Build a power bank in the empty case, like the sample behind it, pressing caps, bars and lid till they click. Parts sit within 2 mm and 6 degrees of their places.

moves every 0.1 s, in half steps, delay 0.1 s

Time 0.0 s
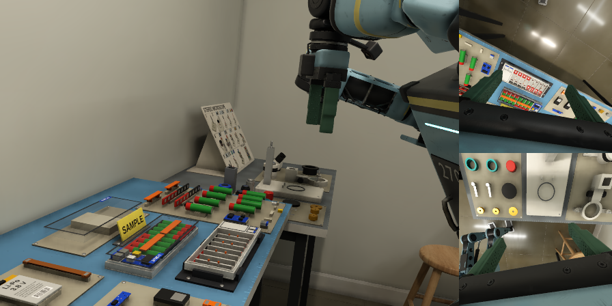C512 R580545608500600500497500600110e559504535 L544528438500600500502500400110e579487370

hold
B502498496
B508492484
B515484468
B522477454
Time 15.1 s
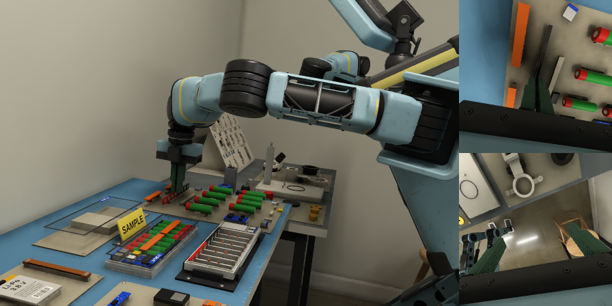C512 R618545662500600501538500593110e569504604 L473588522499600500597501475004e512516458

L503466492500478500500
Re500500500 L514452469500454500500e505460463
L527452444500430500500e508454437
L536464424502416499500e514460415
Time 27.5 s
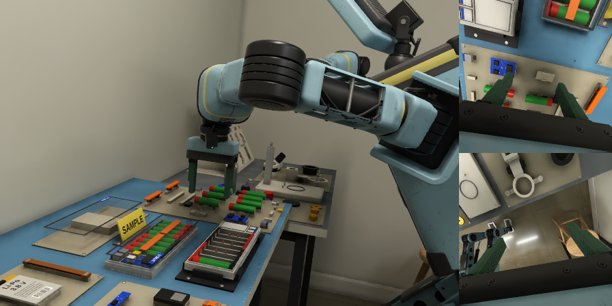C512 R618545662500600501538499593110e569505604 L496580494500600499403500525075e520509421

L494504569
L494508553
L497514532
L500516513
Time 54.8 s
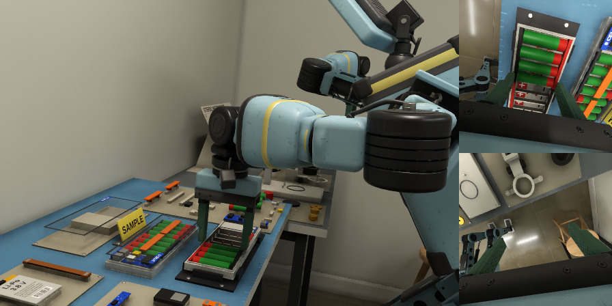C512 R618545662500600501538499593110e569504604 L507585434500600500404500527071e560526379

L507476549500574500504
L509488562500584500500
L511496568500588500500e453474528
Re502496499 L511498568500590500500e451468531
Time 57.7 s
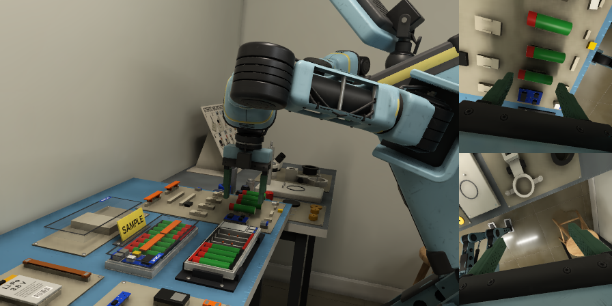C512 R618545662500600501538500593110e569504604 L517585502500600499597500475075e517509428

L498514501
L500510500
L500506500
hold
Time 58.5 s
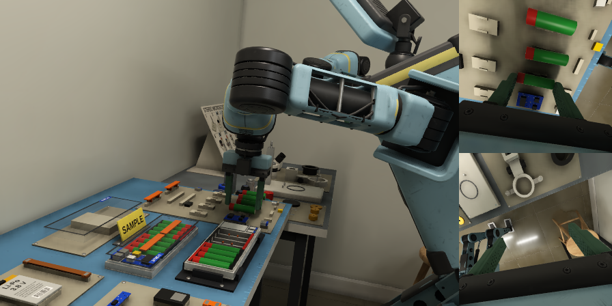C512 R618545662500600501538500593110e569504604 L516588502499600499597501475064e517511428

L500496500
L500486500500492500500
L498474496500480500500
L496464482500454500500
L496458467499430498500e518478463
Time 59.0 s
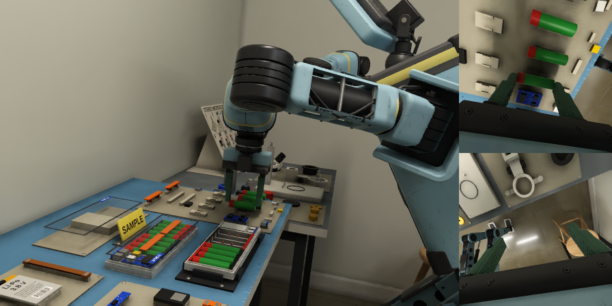C512 R618545662500600500538500593110e569504604 L516585501499600500598501483064e517510428

L494462452500418500500e525482449
L493474442500412500500e531492438
L492486435500410500500e534504434
L491492432500410500500e537508437
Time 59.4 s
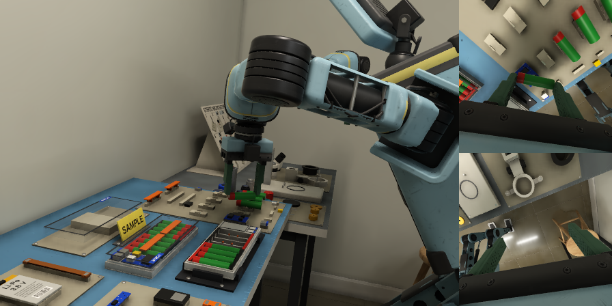C512 R618545662500600500538500593110e569504604 L515577491499600500591501541064e522507417

L489496432500410500500
L492500433499410498500
L492500433499410498500
L489500432498410501500
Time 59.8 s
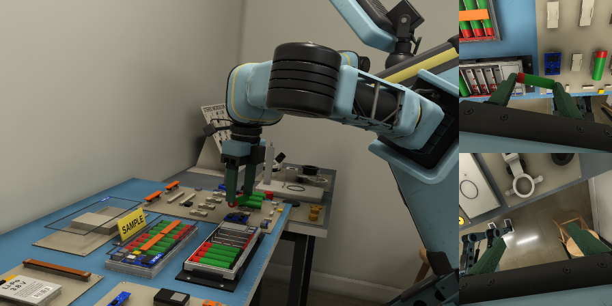C512 R618545662500600500538500593110e569504604 L513576476500600500544500590064e531510403

L489500432498410501500e546520451
L491500432500410500500e551516453
L492500433500410500500e550524455
L490500434500410500500e546534461
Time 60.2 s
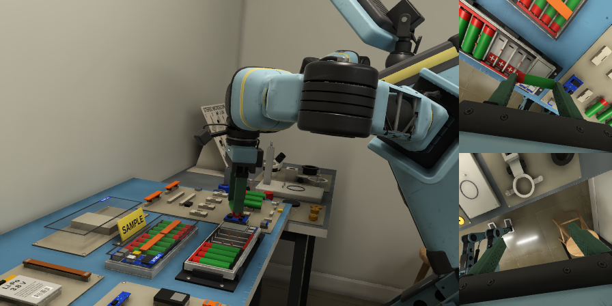C512 R618545662500600501538500593110e569504604 L511576461500600500476500597064e542515391

L489500437498416501500
L491502442498422501500
L495504450500430500500
L493510457500440500500
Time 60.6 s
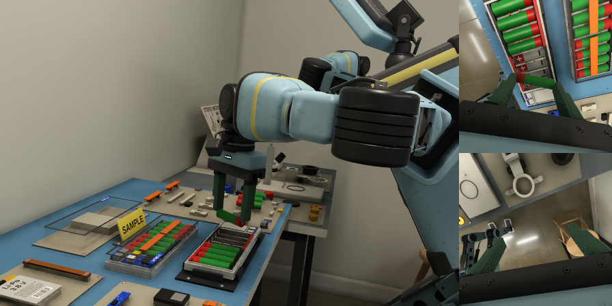C512 R618545662500600500538500593110e569504604 L510577447499600500422500563064e552521383

L495516469499452498500
L497520484499464498500
L498520492500478500500
L501516497500490500500
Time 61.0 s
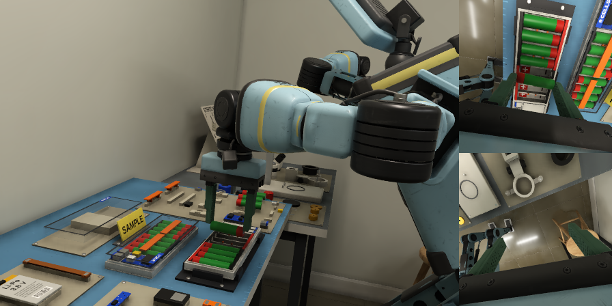C512 R618545662500600501538500593110e569504604 L509580440500600500404500529064e557524381

L500508500
hold
hold
hold
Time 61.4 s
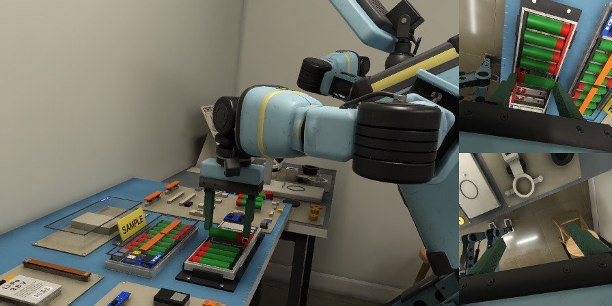C512 R618545662500600500538500593110e569504604 L509582440500600500403500525064e557524381

L500510500
L500520500
L500522500
L500518500
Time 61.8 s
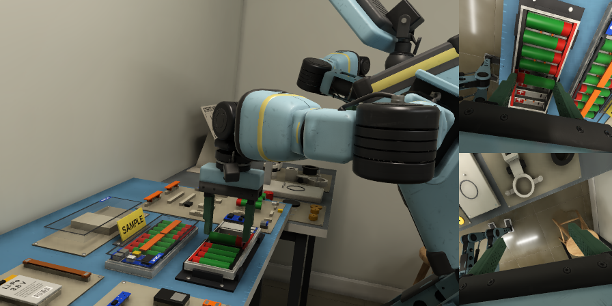C512 R618545662500600501538499593110e569504604 L509585440500600500403500525064e557525381

L500512500501498502500
L501508502
L502504499500500500500
hold
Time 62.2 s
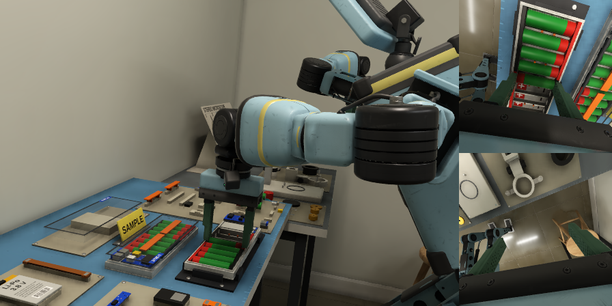C512 R618545662500600501538499593110e569504604 L509587440500600500403500524064e557525381

hold
hold
L500500500500500500510
L500500500500500500507
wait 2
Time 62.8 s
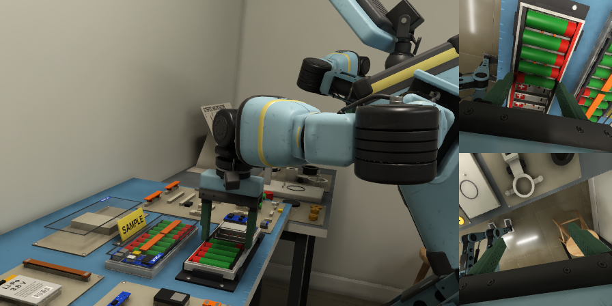C512 R618545662500600501538500593110e569504604 L509587440500600500403500525071e557525381

L500492500500502500500
L500478500500506500500
L501468513500524500500
L507468534500552500500
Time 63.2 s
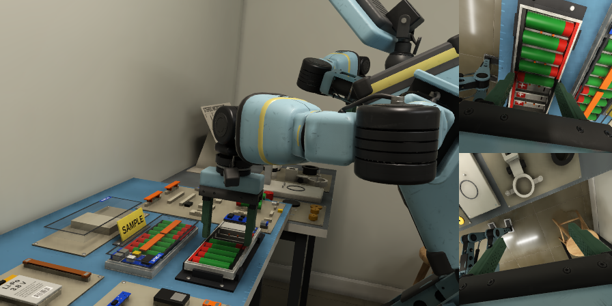C512 R618545662500600501538499593110e569504604 L509585440500600500404500527071e557525381

L509474553500572500504
L513488567500582500500
L514496573500588500500e446472536
L514500575500588500500e447470542
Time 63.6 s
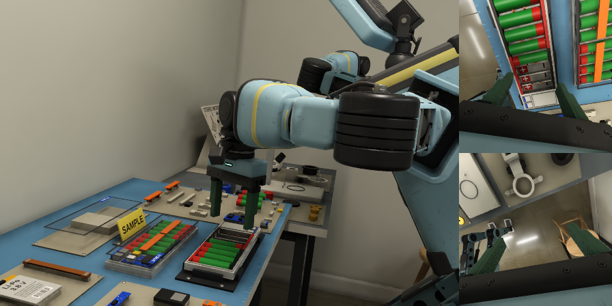C512 R618545662500600501538499593110e569504604 L511580450500600500428500570075e550522385

L514500575500588500500e445470547
L514500573500588500500e445478552
L512498574501588502500e448476555
L514500575502588499500e450476558
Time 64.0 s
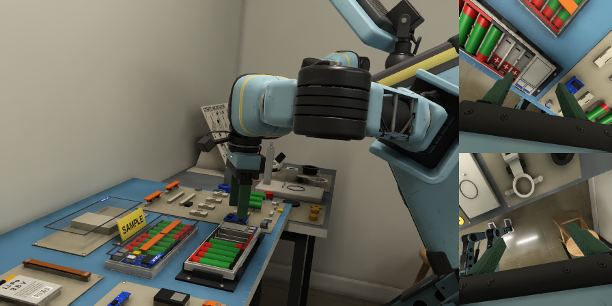C512 R618545662500600500538499593110e569504604 L513580467500600499488501599075e537515395

L514500575502588499500e451480566
L513500576500588500500
L512500574500588500500
L514500573500588500500
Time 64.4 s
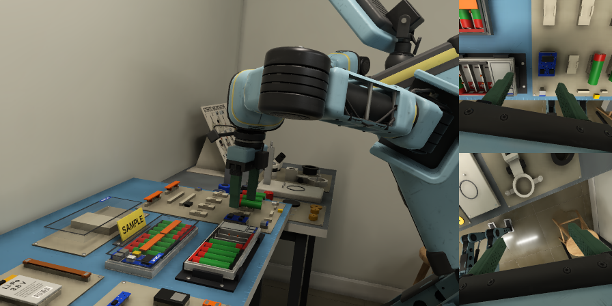C512 R618545662500600501538499593110e569504604 L516580484499600499553501585075e526511409

L514500573502586499500e466488570
L515500570502582499500e472486572
L512500565500576500500
L511500557500568500500
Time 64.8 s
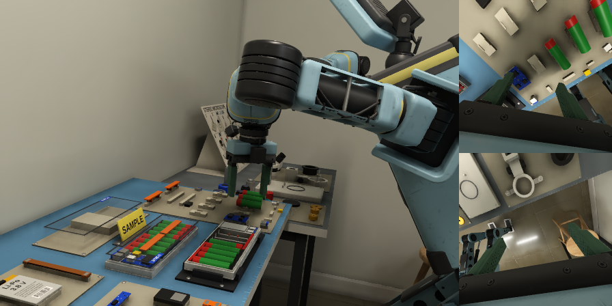C512 R618545662500600501538499593110e569504604 L519580500500600500594500535075e518508425

L508502547502558499500
L508508536503548501500
L505512524501534502500
L501516513500522500500
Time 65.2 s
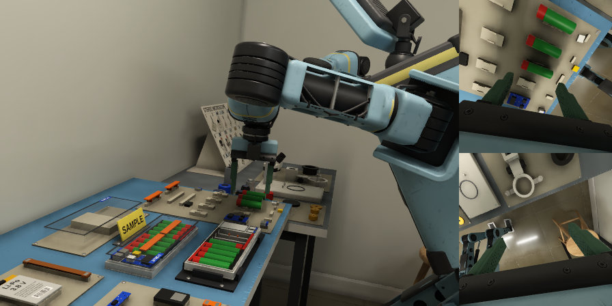C512 R618545662500600501538499593110e569504604 L521580511499600500599501490075e515509436

L500514504500512500500
L500510500
L500506500
hold
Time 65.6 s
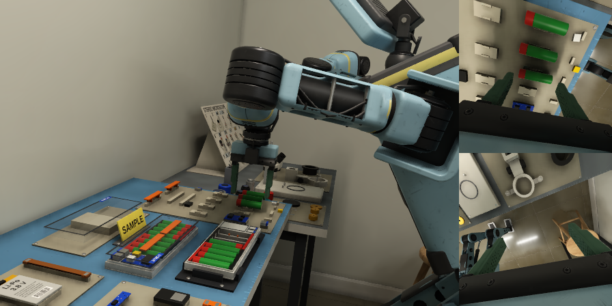C512 R618545662500600501538499593110e569504604 L521583512499600500598501479075e514511438

hold
hold
L499508498e500500500
L499518498e499504503
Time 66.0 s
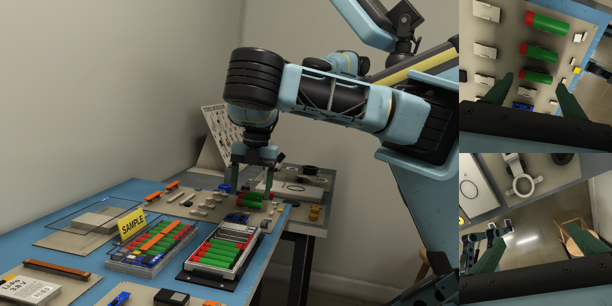C512 R618545662500600501538500593110e569504604 L521584512499600500598501479075e514511438

L500518500e498506501
L500514500e499504503
L500510500
hold
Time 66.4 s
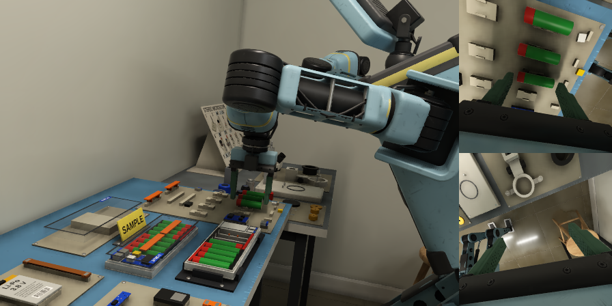C512 R618545662500600500538500593110e569504604 L521587512499600500598501479075e514512439

hold
L500500500500500500484
hold
hold
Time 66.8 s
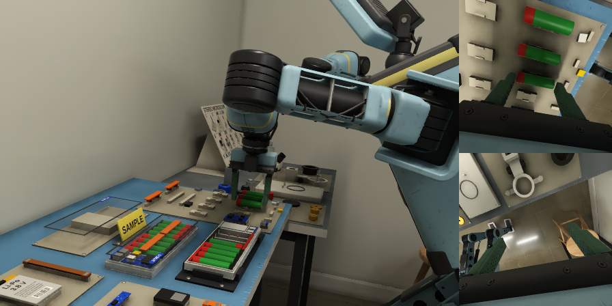C512 R618545662500600501538500593110e569504604 L521588512499600500598501479065e514512439

hold
L500498500
L500486500500492500500
L498472496500480500500
L496462482500454500500
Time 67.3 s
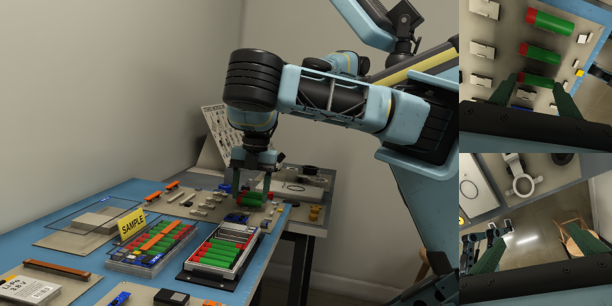C512 R618545662500600500538500593110e569504604 L521586512499600500599501484064e514511439

L494458463500430500500
L490464445500418500500e521478440
L488474435500414500500
L488486431499412498500
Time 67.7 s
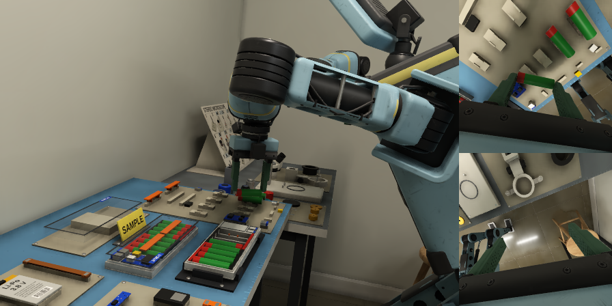C512 R618545662500600500538500593110e569504604 L519578503499600500593501536064e517507430

L488494426499410498500
L488498426500410500500e537506426
L486498427498410501500e538506434
L486500427498410501500e541512435
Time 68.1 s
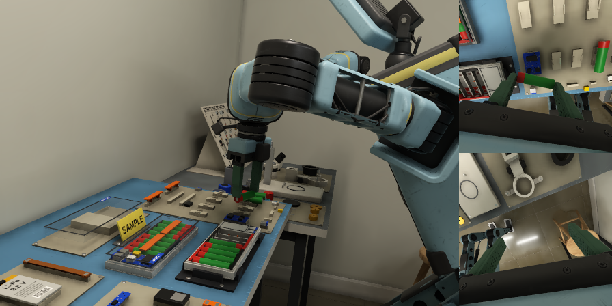C512 R618545662500600500538500593110e569504604 L517576487499600500549500587064e524508413

L486500427500412500500e545518435
L486498427500412500500
L486500427500410500500
L487500429500410500500
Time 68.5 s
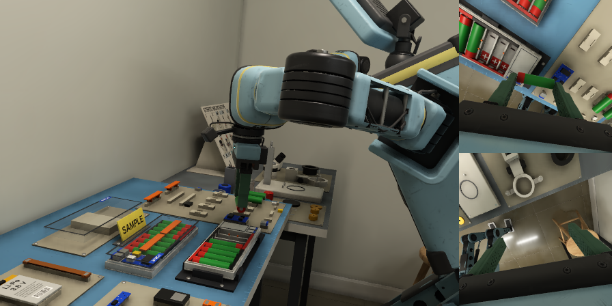C512 R618545662500600500538500593110e569504604 L514576470500600500483500599064e534512399

L487500429500412500500
L488500431497418499500
L489502437497424499500
L491506447500432500500
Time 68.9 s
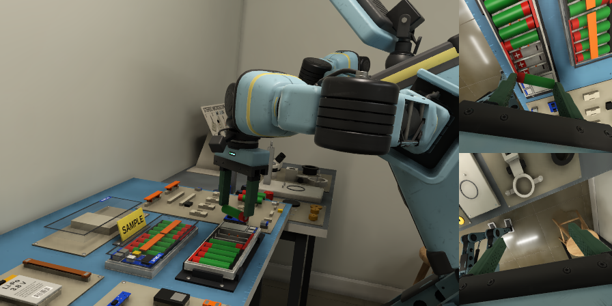C512 R618545662500600500538500593110e569504604 L512576455500600500426500568064e546518388

L493510455500442500500
L494514468500452500500
L495520480498462501500
L498520490498478501500
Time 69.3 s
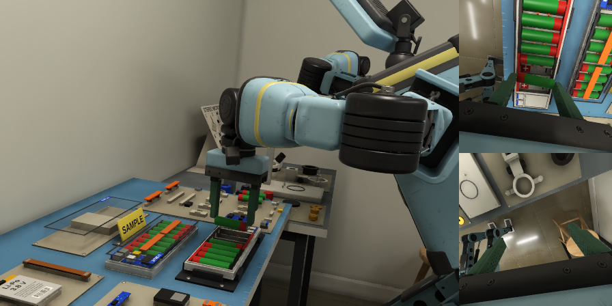C512 R618545662500600500538500593110e569504604 L510579446500600500405500532064e553522383

L499518498500492500500
hold
hold
L500500500500500500500
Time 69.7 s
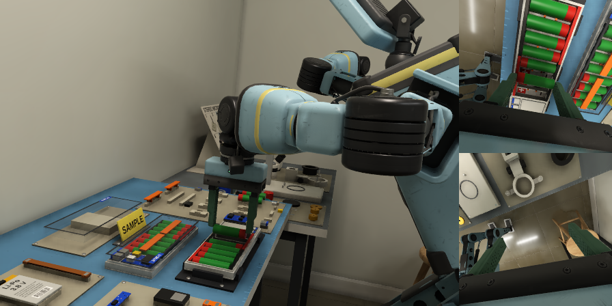C512 R618545662500600501538500593110e569504604 L510582445500600500403500525064e554523382

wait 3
L501504502
L501512502
L500518500
L500518500
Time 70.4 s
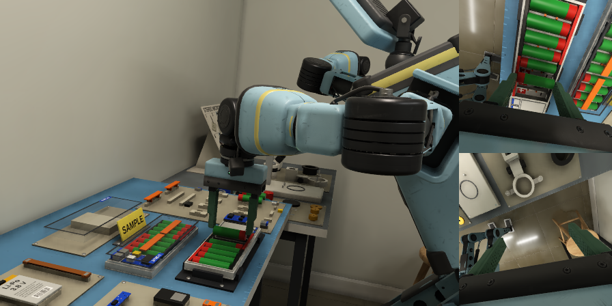C512 R618545662500600501538500593110e569504604 L510583445500600500403500525064e553523383

L500516500
L500512500
L500508500
hold
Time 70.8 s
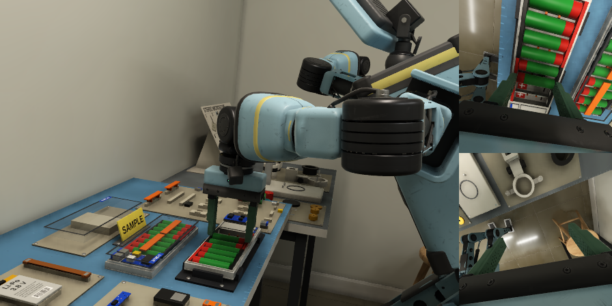C512 R618545662500600501538500593110e569504604 L510587445500600500403500525064e553523383

hold
hold
L500500500500500500510
L500500500500500500507
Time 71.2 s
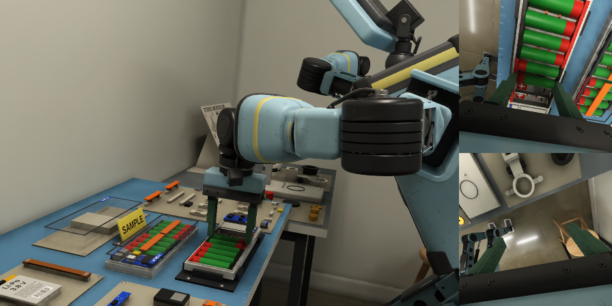C512 R618545662500600501538500593110e569504604 L510587445500600499403500525066e553523383

hold
hold
L500492500500502500500
L500476500500506500500
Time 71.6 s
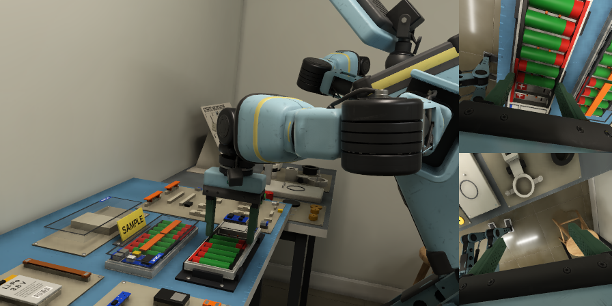C512 R618545662500600501538499593110e569504604 L510587445500600499403500525071e553523383

L502468514500524500500
L506468537500552500500
Re502500499 L509476558500574500504e458472528
L511488572500584500500e446468540
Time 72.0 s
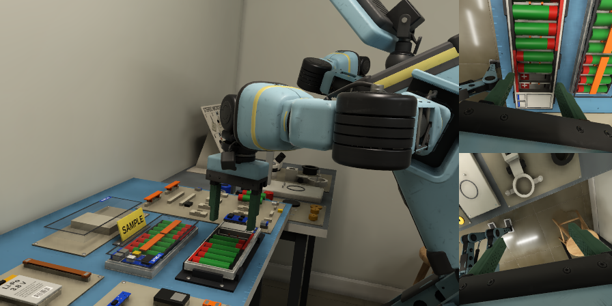C512 R618545662500600501538499593110e569504604 L511581451500600500414500551071e551522384

L512496578500588500500e442468546
L515500581499588498500e439468554
L514498579500588500500
L514500579500590500500
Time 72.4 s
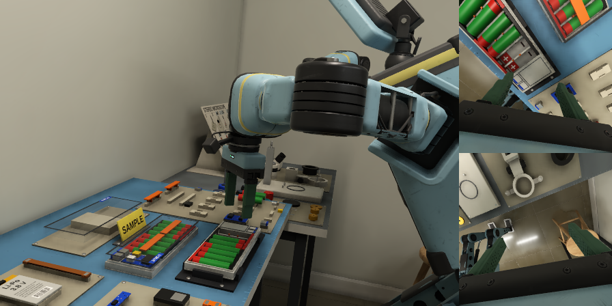C512 R618545662500600501538499593110e569504604 L513580468500600499464501593075e538515395

L512500580502590499500
L512500580502588499500e452476573
L512500580502588499500
L514500579500588500500
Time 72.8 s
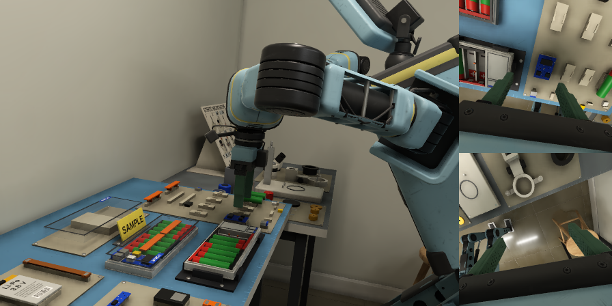C512 R618545662500600501538499593110e569504604 L516580486500600499532501595075e526510410

L514500579500588500500
L512500580502590499500e469492580
L512500578502588499500e474492578
L513500576503584501500e479496575
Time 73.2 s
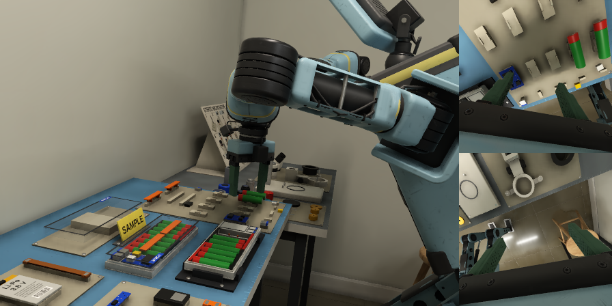C512 R618545662500600501538499593110e569504604 L519580504500600499584501553075e518508427

L512500569501578502500e483502569
L510500561500568500500e488502565
L508502551500558500500e492502554
L508506541502548499500e495504542
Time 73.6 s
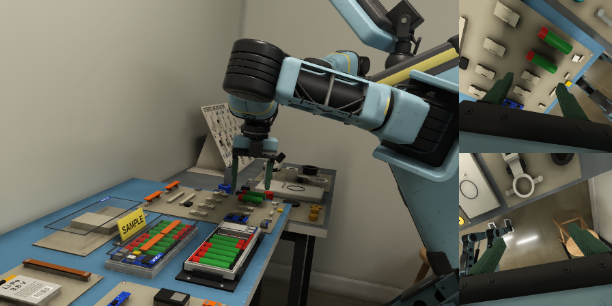C512 R618545662500600501538499593110e569504604 L521580519499600499600501500075e514507443

L505512526502536499500
L502516514500522500500
L500514504500512500500
L500512500
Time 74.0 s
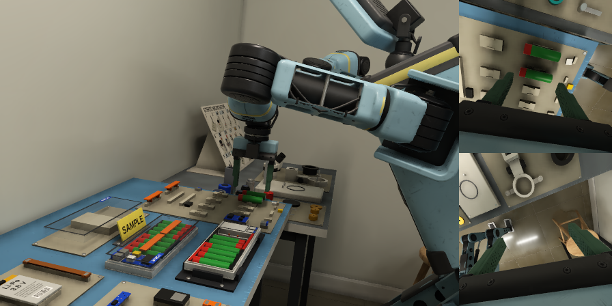C512 R618545662500600501538499593110e569504604 L522582524500600499597500476075e513509450

hold
L500502500
hold
hold
L500508500
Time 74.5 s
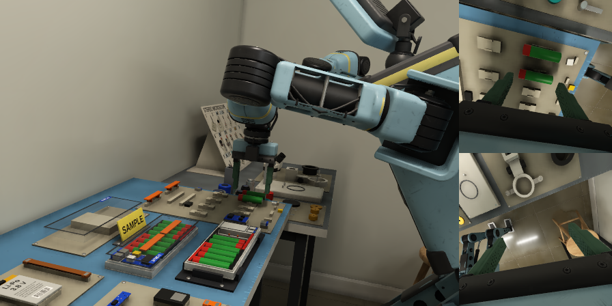C512 R618545662500600501538500593110e569504604 L522583524500600500597500475075e512510450

L500518500
L500520500
L500514500
L500508500
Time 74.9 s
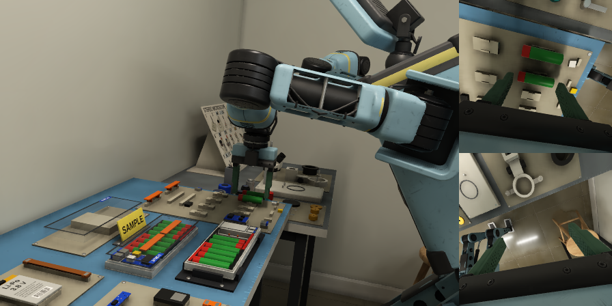C512 R618545662500600501538500593110e569504604 L522587524500600500597500475075e512511451

L500506500
hold
L500500500500500500484
hold
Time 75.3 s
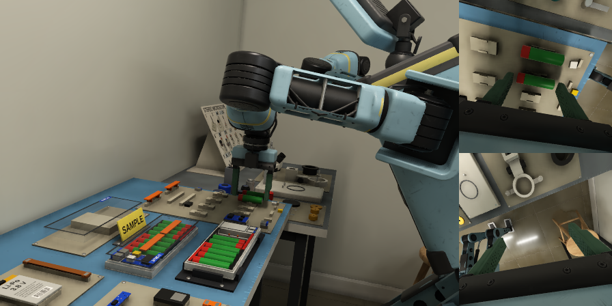C512 R618545662500600501538500593110e569504604 L522588524500600500597500475075e512512451

hold
hold
L500498500500498500500
L500486500500492500500
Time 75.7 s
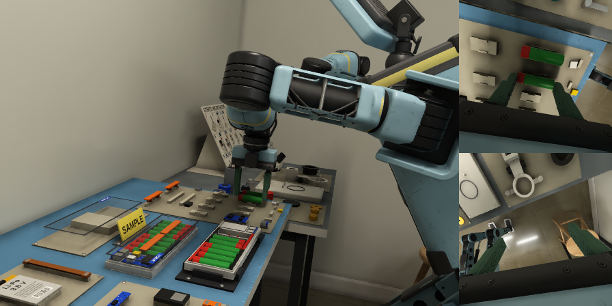C512 R618545662500600500538500593110e569504604 L522588524500600500597500475064e512512451

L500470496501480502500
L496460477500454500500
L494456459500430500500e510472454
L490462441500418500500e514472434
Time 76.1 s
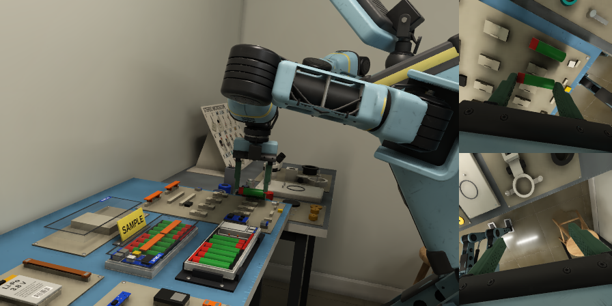C512 R618545662500600500538500593110e569504604 L521581520499600500600501501064e513509448

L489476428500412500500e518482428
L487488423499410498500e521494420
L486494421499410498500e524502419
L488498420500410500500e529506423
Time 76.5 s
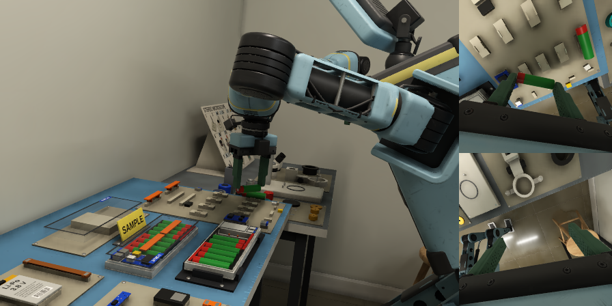C512 R618545662500600500538500593110e569504604 L519576505500600500578500563065e517505432

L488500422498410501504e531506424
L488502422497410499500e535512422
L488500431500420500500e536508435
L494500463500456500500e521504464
